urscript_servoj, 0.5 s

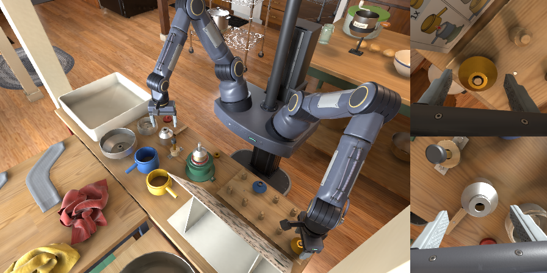R joints -5 26 -12 109 -21 45 -36, 429 -259 892, 0 0 -100, 71 -71 0, 86. L joints 37 35 6 91 -29 47 -64, 438 460 828, 0 0 -100, -77 -64 0, 72. Torso joints 494. Base. Camera 883 454 1670, -49 -49 -72, -70 71 0
servoj([-0.0807, 0.4533, -0.2031, 1.9022, -0.3725, 0.7897, -0.6227]) # right
rq_move(56) # right
servoj([0.6476, 0.6107, 0.1126, 1.5853, -0.5000, 0.8202, -1.1141]) # left
rq_move(88) # left
set_torso([0.494])
set_base([0.000, 0.000, 0.0000])

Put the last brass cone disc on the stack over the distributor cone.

servoj([0.6494, 0.6307, 0.1049, 1.5906, -0.5056, 0.7855, -1.1006]) # left
rq_move(129) # left
